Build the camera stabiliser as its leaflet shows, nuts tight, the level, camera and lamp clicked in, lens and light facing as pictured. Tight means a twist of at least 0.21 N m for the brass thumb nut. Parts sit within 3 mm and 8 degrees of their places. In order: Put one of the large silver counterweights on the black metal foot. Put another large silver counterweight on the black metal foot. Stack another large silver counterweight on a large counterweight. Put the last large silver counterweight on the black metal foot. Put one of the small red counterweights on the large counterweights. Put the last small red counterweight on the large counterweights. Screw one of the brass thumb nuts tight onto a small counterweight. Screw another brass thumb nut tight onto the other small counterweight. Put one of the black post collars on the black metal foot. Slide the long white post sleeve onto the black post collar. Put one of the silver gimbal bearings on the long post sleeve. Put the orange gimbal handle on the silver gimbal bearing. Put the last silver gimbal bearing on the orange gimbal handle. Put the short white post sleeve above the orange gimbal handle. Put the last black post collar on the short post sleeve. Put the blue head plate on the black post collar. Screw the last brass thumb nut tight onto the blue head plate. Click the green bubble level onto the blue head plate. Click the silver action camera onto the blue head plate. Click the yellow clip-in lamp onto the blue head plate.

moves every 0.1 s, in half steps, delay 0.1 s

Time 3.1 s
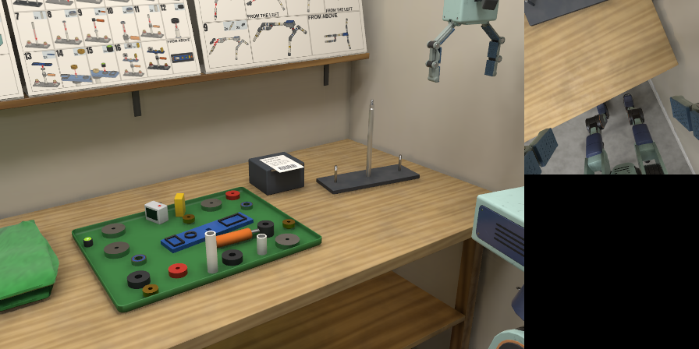C521 R609559537500600500594500533138e619461454

hold
B501502502
B505507507
B511514513
B516521519
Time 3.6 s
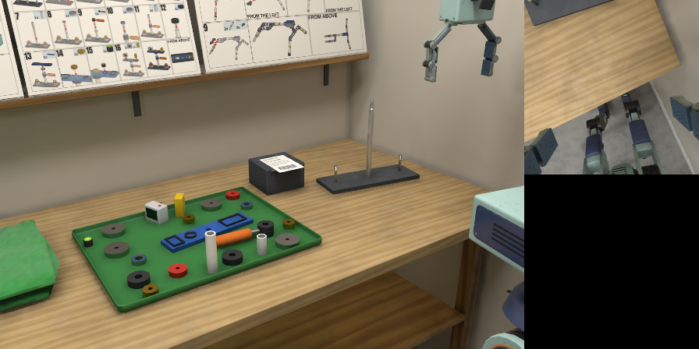C521 R604559537500600500594500535138e615461455

B520527525
B522531529
B524533531
B524534532
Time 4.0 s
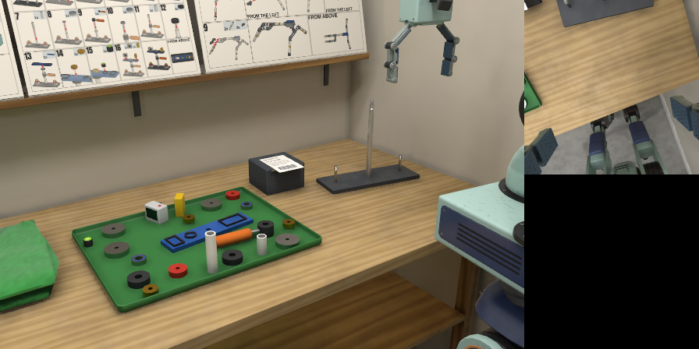C521 R579559539500600500590500543138e598461458

B524534532
B522531529
B520527526
B516522521
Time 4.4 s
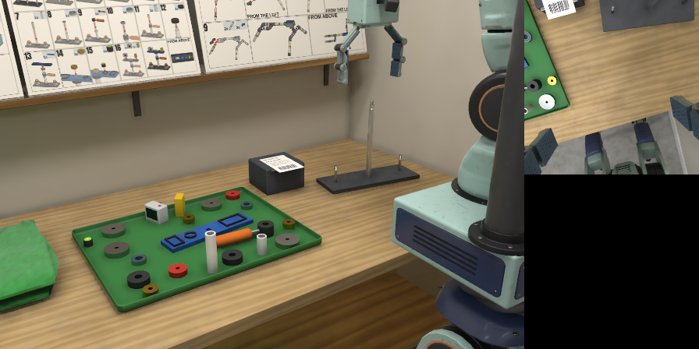C521 R553559539501600500586499551138e579462459

B512516515
B506508508
hold
hold
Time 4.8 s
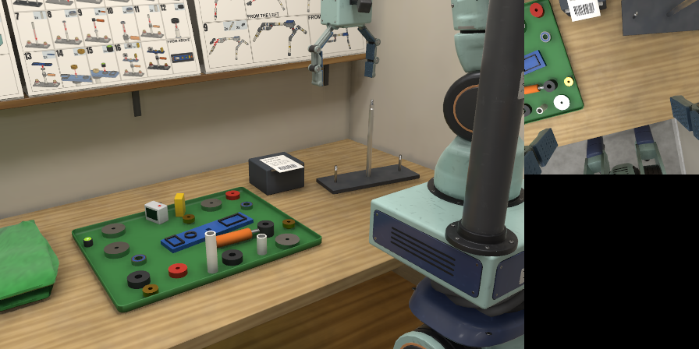C521 R545559538501600500585499553138e573462460

hold
hold
hold
hold
R482512503500500500460
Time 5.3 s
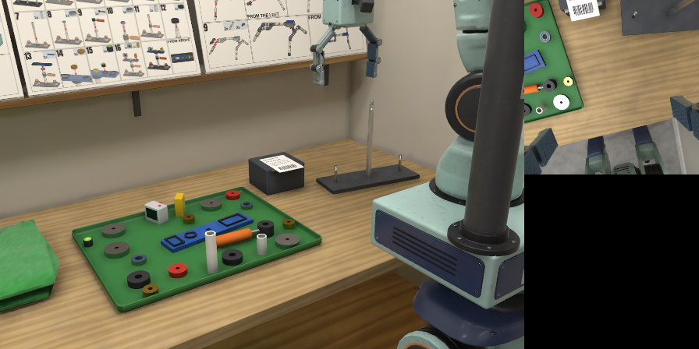C521 R546559538500600500585500553138e574461459

R458528509500502500460
R433544514500502500460
R418554518500502500460
R411558520500502500460
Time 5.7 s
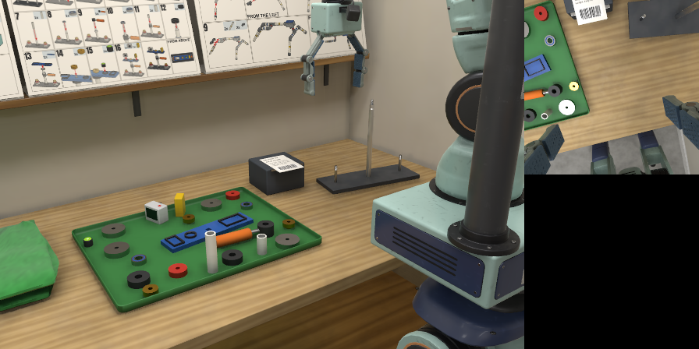C521 R535566540501600500585500552112e563465466

R409562519502502501463
R407562519502502501500
R407560519501504502500
R408560521
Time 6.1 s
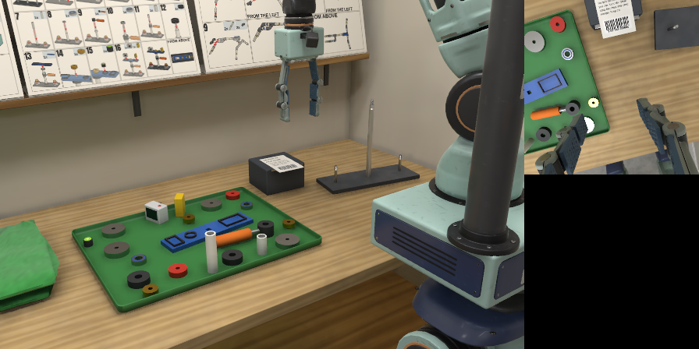C521 R515579544501600499586499551068e547473474

R409562519501502502500
R409562519
R409562519501504502500
R411562520
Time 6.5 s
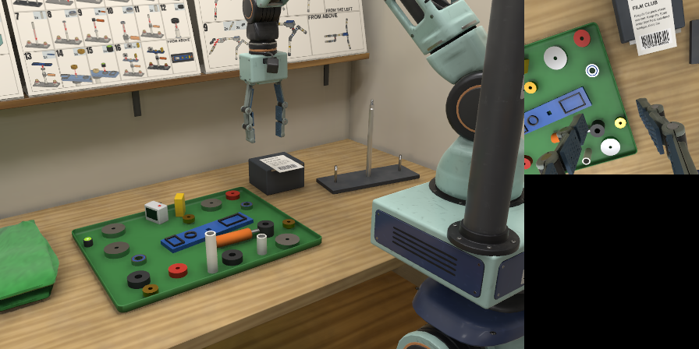C521 R495593549501600499587499549068e533486482

R411562518501502502500
R411566518501504502500
R413568519
R426564518501502502500
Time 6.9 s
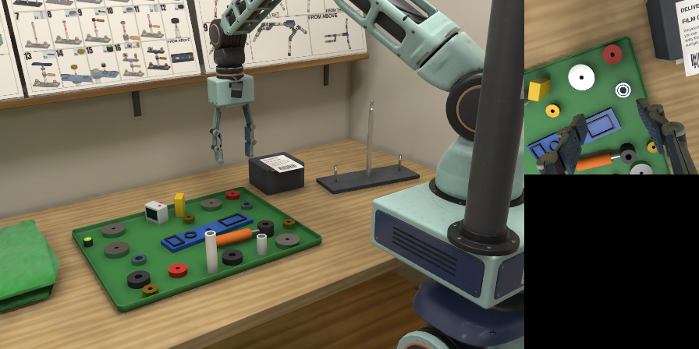C521 R476607553501600499589500546068e521504489

R439556516501504502500
R462542510
R480532505
R491516504
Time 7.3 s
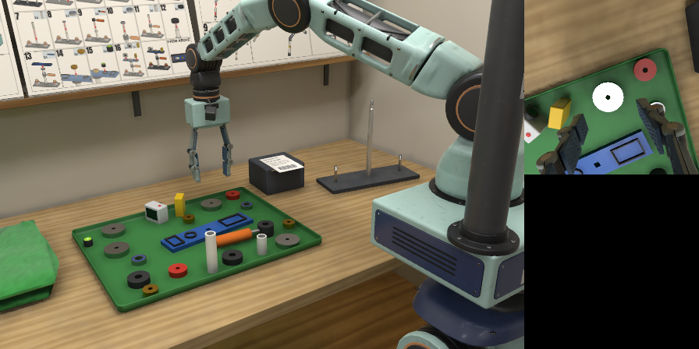C521 R465618555501600499589500545068e516516493

hold
hold
hold
hold
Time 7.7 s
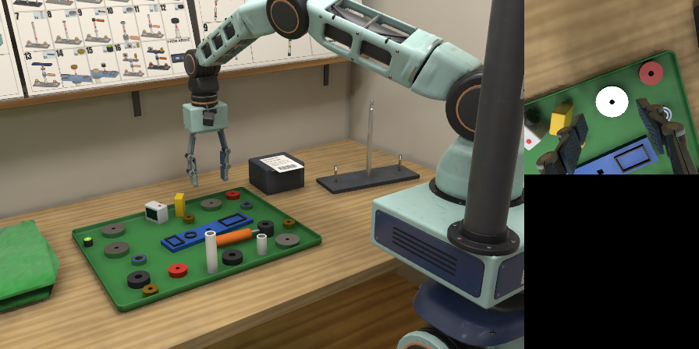C521 R464620556500600500589500545068e516516493

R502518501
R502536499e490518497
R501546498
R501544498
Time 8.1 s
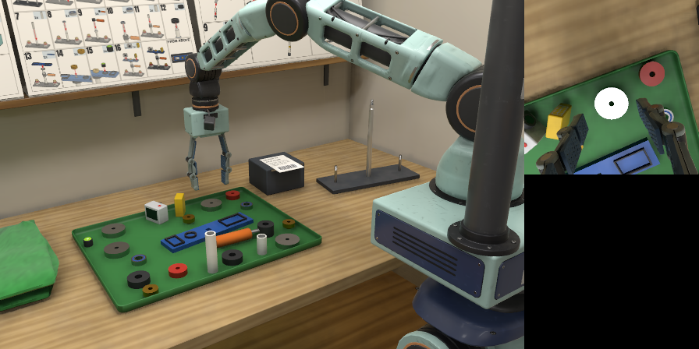C521 R465625556500600500589500545068e515520493

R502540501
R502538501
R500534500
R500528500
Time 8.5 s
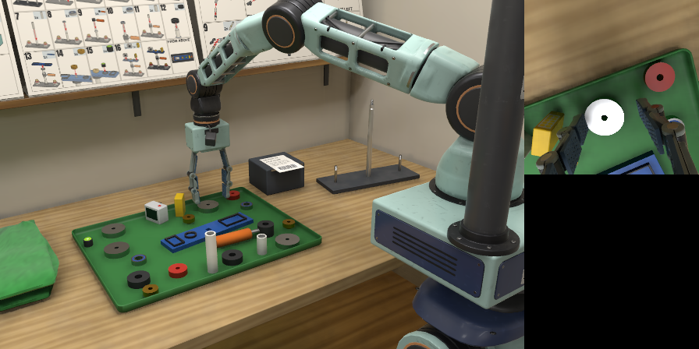C521 R465633555500600500589500545068e514524494

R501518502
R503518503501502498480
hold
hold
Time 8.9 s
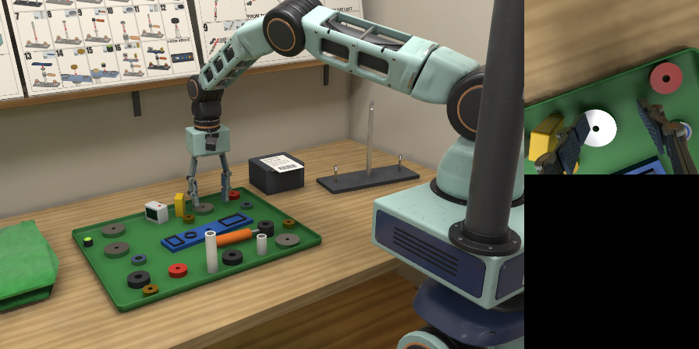C521 R464634555498600499589502545064e514525495

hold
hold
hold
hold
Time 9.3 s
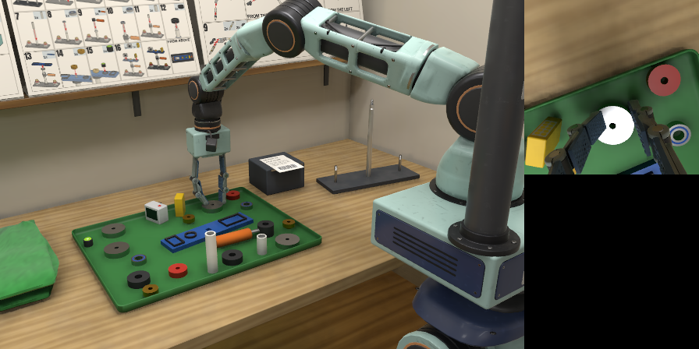C521 R465635556499600500590501544047e514525495

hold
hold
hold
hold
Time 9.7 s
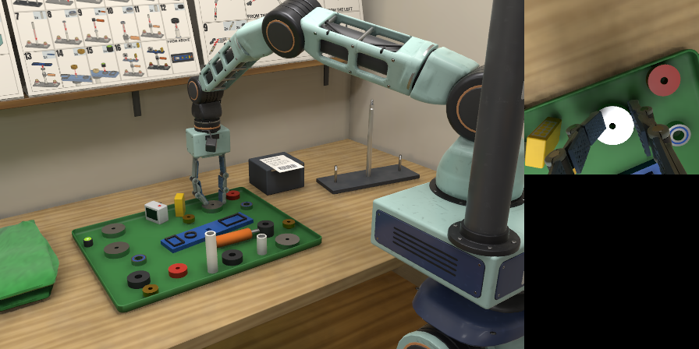C521 R465635556499600500590501544047e514525495

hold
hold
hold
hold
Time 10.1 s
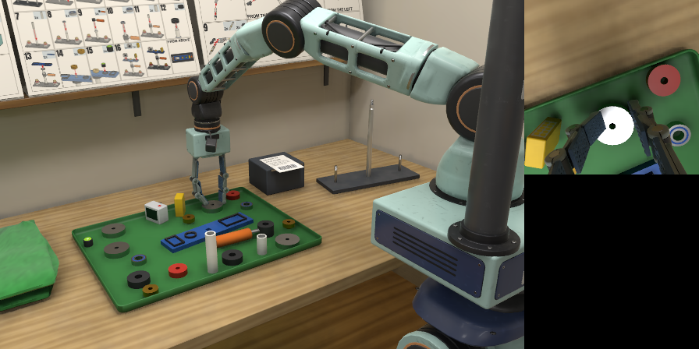C521 R465635556499600500590501544047e514525495

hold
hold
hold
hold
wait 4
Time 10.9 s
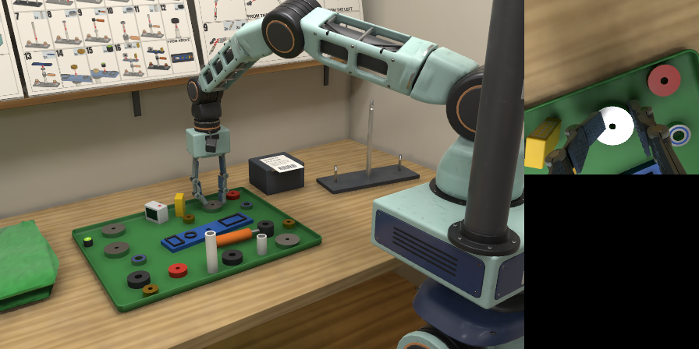C521 R465635556499600500590501544047e514525495

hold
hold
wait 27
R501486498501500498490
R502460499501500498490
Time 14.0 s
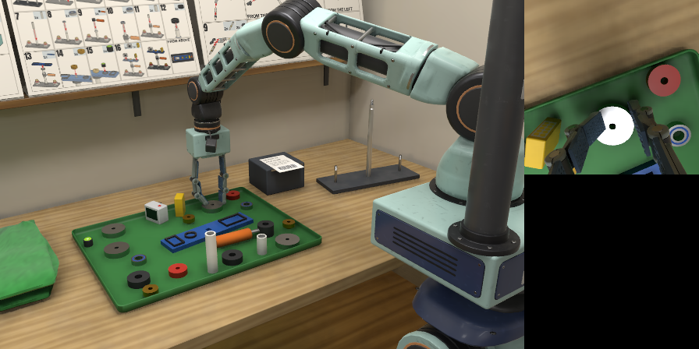C521 R465635556500600500590500544044e514525495

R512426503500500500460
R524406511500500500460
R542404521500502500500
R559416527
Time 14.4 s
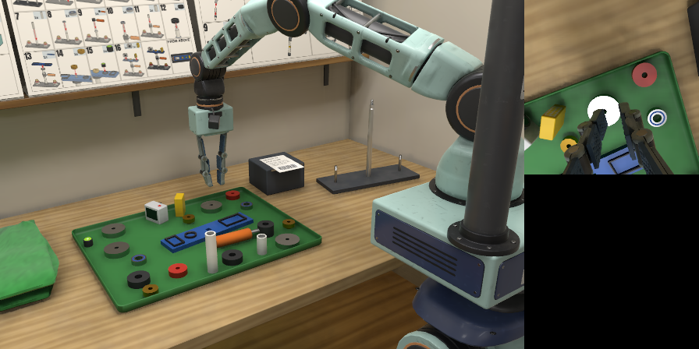C521 R470616558499600501590500544009e518512493

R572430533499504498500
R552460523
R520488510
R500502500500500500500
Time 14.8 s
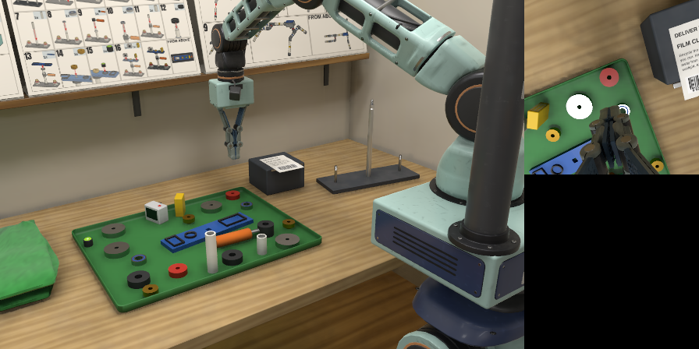C521 R480607563500600500591500542000e524504494

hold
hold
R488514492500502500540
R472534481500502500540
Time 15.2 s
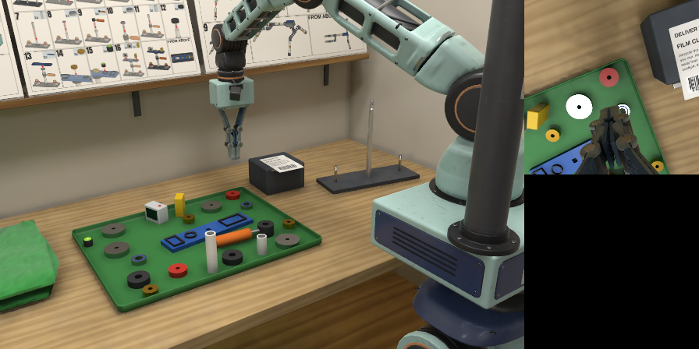C521 R479608562500600500591500542000e523505493

R455554468500504500540
R445564461500506500540
R448566464500506500540
R458560471500504500532
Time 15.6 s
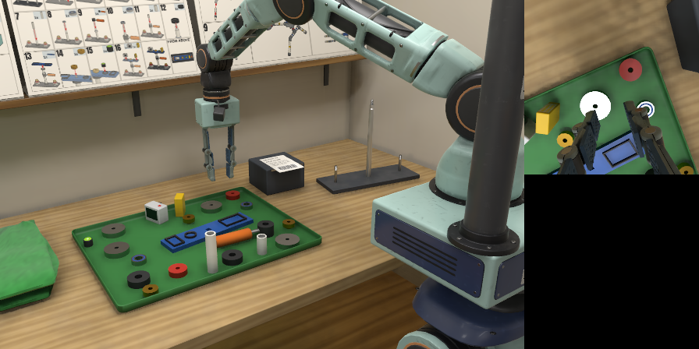C521 R469621555500600500592500538051e517513492

R476546483500504500500
R488532490
R494514498
R498504499
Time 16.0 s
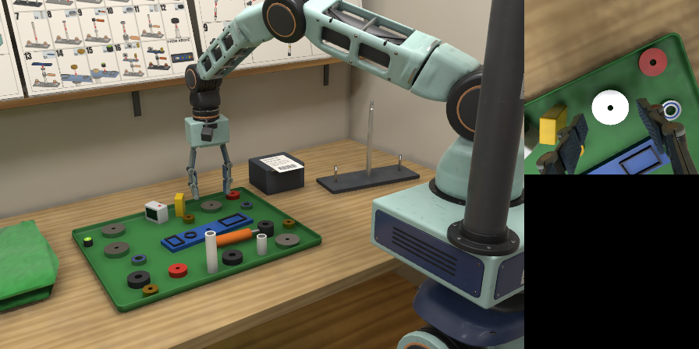C521 R465628552500600500593500537068e514518491

hold
hold
R500512500
R500524500
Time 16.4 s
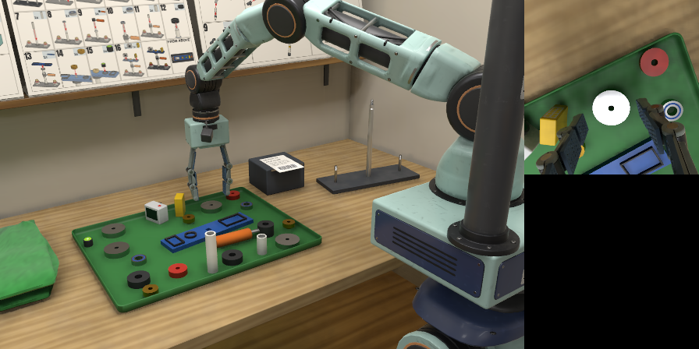C521 R465629552500600500593500537068e514519492

R500530500
R500530500
R500526500
R498518501
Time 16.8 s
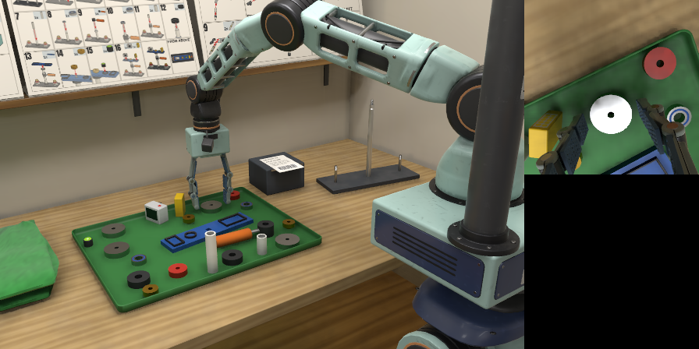C521 R465635552500600500593500537068e513523493

hold
R500504500
R502500501500500500481
hold
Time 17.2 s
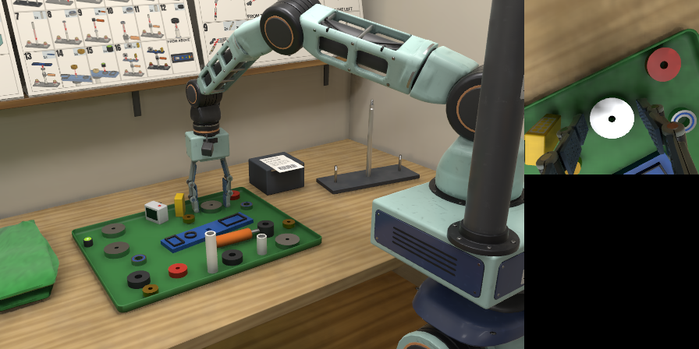C521 R465636552500600500593500537068e513523493

R500500500
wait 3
R500500500500500500495
hold
hold
R500478500500500500490
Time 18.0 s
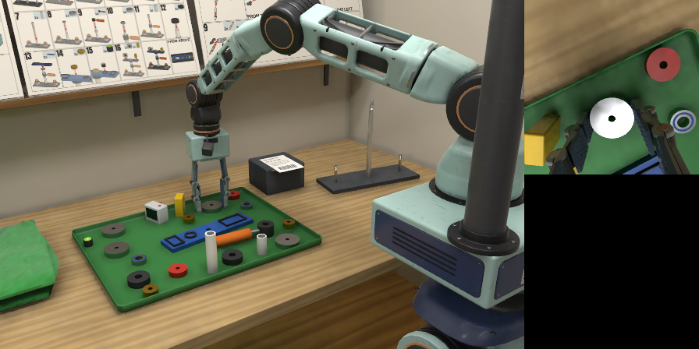C521 R465636552500600500593500537054e513523493

R502454499
R512424501
R527408502
R546406505500500500500
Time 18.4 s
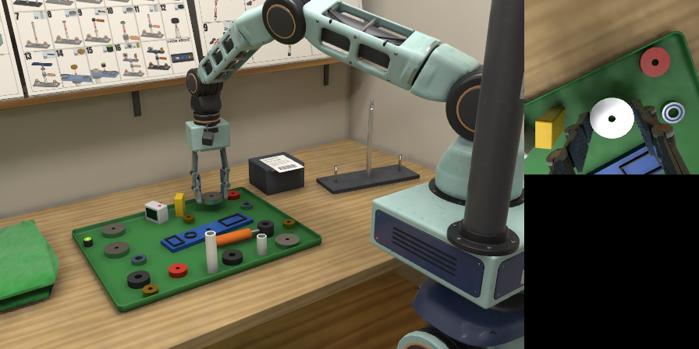C521 R467625553500600500593500537053e516512491

R567418507e536426483
R582432513e541432487
R590448520e543442496
R597462526
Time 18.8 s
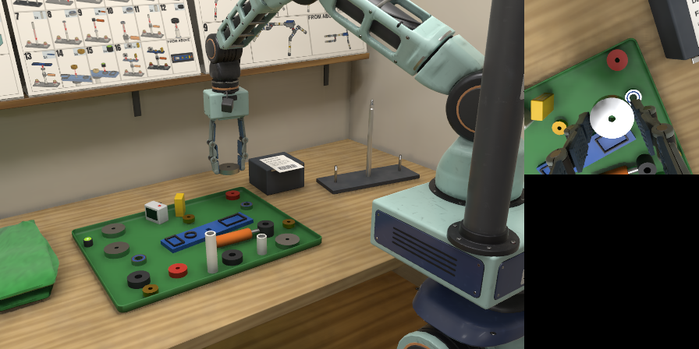C521 R482608554499600500593501537053e525497488

R599472533
R597482539
R598488543501502498500
R596492549
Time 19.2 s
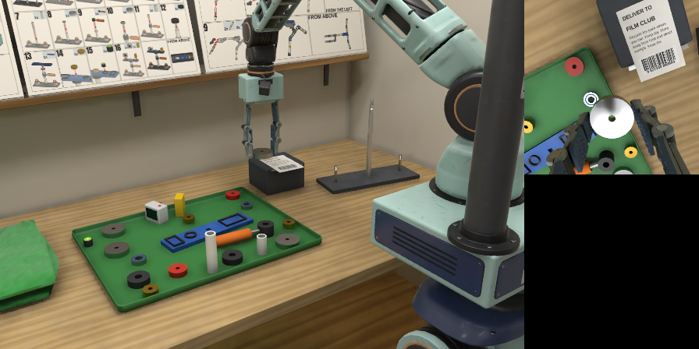C521 R503603562500600500593500537053e535490492

R593496554
R589500559
R586504563
R580512567
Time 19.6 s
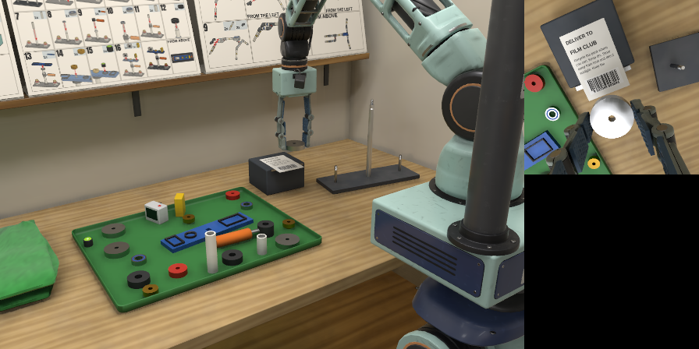C521 R523603574500600500593500536053e543491500

R574522569
R558534559e516540546
R541542545502502501500
R521538527
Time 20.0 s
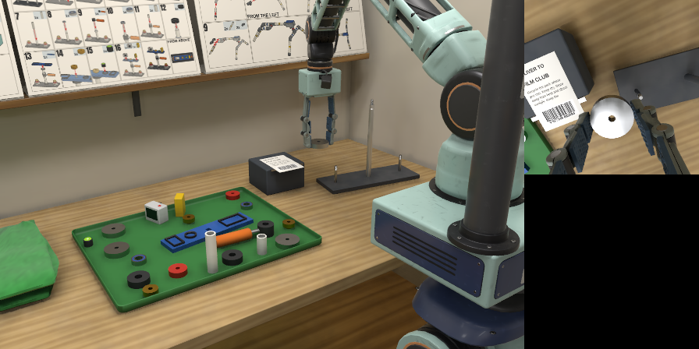C521 R538609587500600499593500536053e548500511

R509528511
R502514501
hold
R500498500
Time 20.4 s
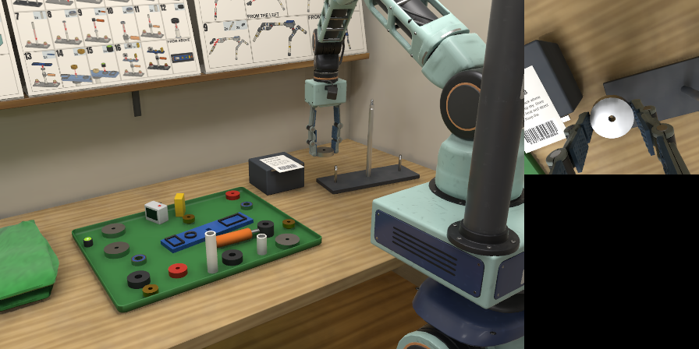C521 R540614589500600500594500535053e548502512

hold
R502500499
R514504494
R528508489
R537514488
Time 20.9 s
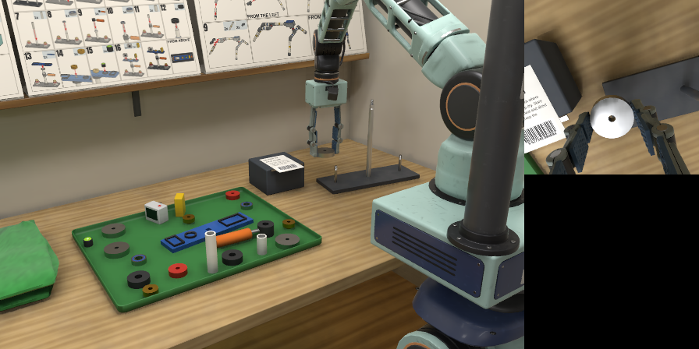C521 R542615588500600500594500535053e549501512

R534520489
R523522492
R509520496
R502520499
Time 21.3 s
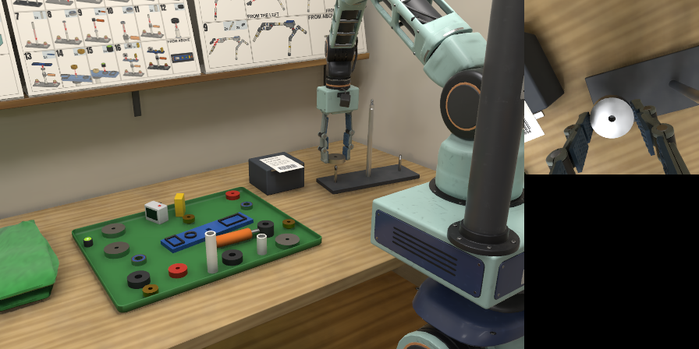C521 R548619586500600500594500535053e551501513

R498518499
R496516499502500494500
R494514498505500489500
R494514498
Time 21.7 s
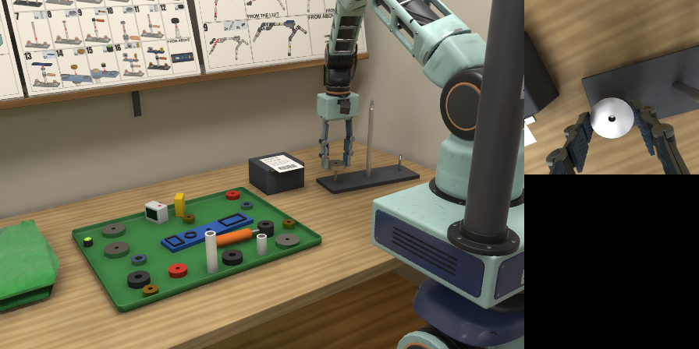C521 R548623586502600501594497535053e548503513

R498512499501500496500
R498508499
hold
hold
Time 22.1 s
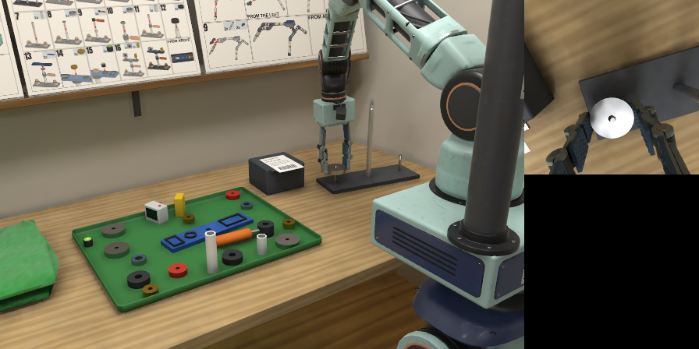C521 R548626586506600502593494535053e547505513

R500506500498500508500
R502516501497500512500
R504526501498500508500
R502530501
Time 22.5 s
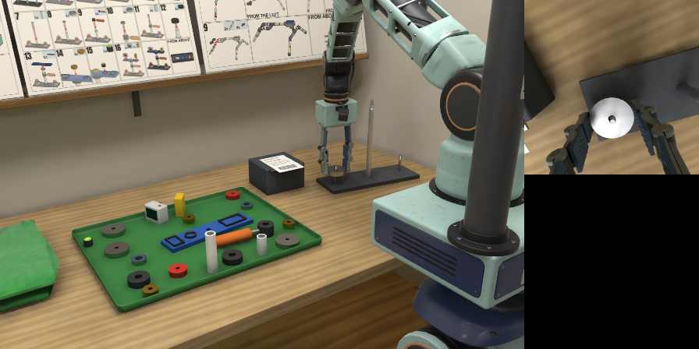C521 R548628587500600501594500535053e550506516

R501526498
R501520498500500500500
hold
R500502500
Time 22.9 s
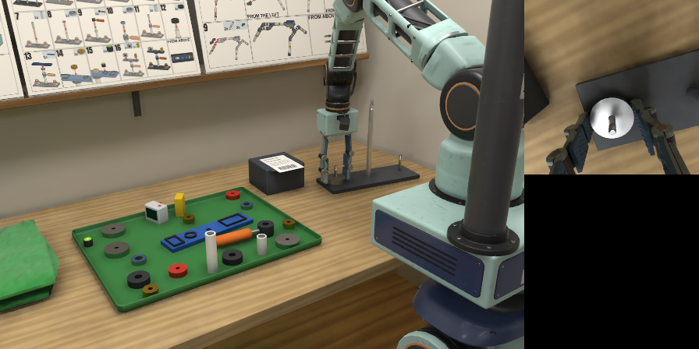C521 R548634586500600501594500535053e550508518

hold
hold
R502502501500500500513
hold
R500500500
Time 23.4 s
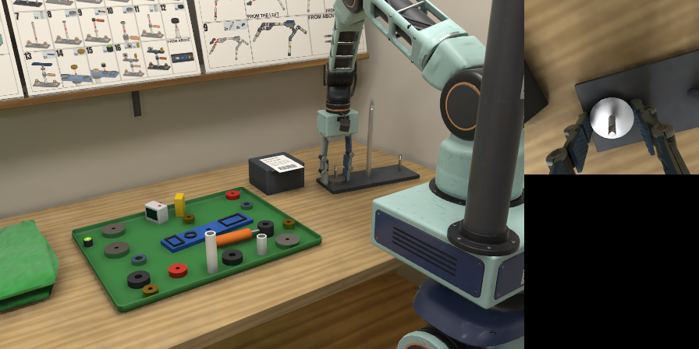C521 R548634586500600501594500535060e550509518

hold
R500488500
R501468498
R499446489
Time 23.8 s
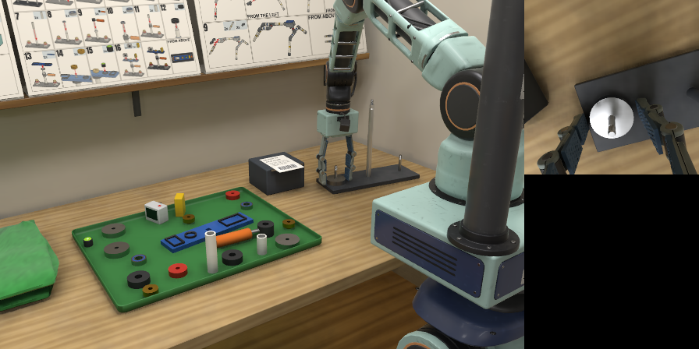C521 R548632586500600501594500535067e550506517

R498430472500502500500
R493428452498504499500e494436448
R487436430498506499500e489432436
R475452414498508499500e487436432
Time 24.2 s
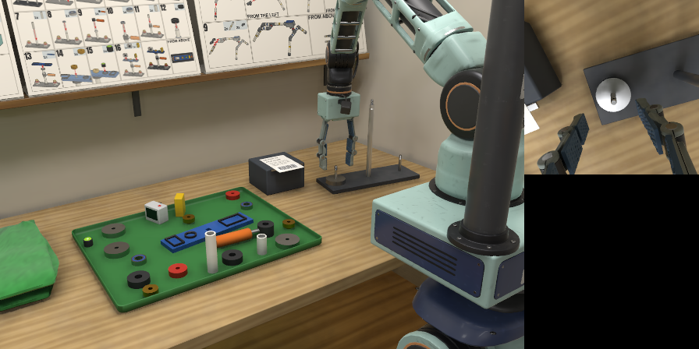C521 R547618579500600501594500533067e550493506

R464468408498508499500e485446431
R453480405498508499500
R446488407498508499500
R443494408498508499500
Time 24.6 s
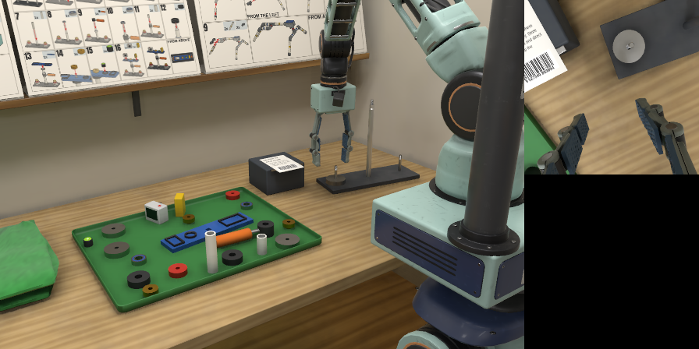C521 R538611559500600501596500527067e546482491

R440500412498508499500
R438504411498508499500
R438506411498508499500
R441508408498508499500
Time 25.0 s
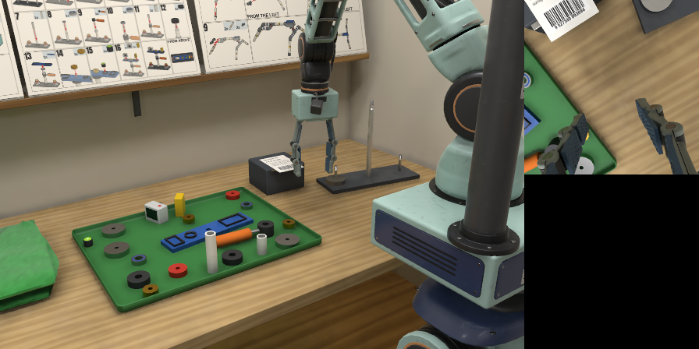C521 R525611539500600501598500521067e542478479

R446512407498508499500
R453518405498508501500
R463522406498508501500
R474530411500506500500
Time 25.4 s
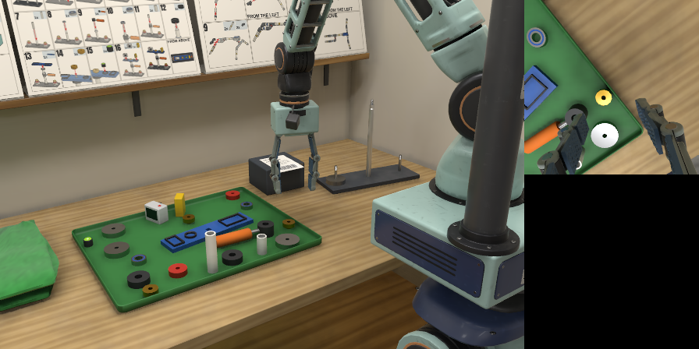C521 R514615519500600500599500515067e539476469

R486538427500506500500
R494540448
R499532475
R501522490
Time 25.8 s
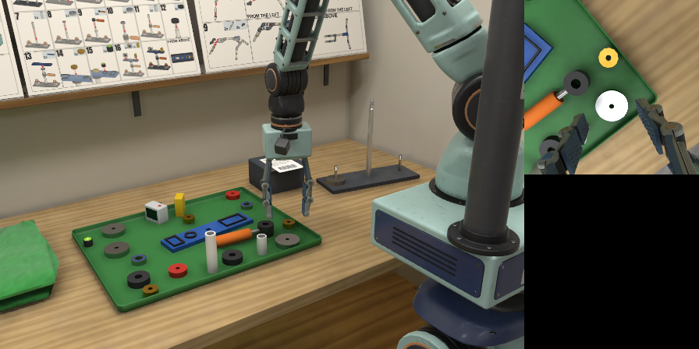C521 R511622505500600500599500512067e534478466

hold
hold
hold
R499518502
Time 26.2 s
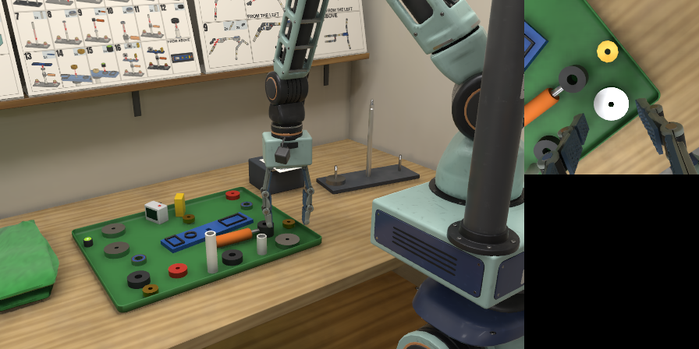C521 R511624504500600500599500512067e534479466

R499536502500502500500e477524516
R499544502
R500540500
R502534501
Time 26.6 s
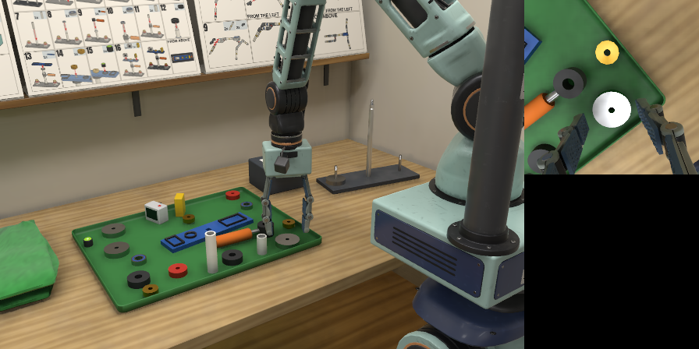C521 R511632505500600500599500511067e529484471

R500526500
R500514500
R500504500
hold
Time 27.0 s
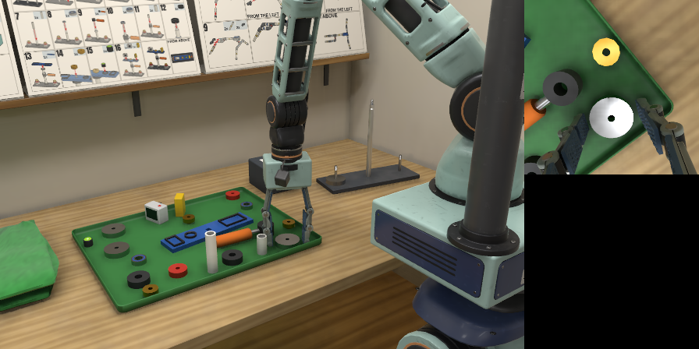C521 R511636505500600500599500511067e528486473

R500500500500500500483
hold
hold
hold
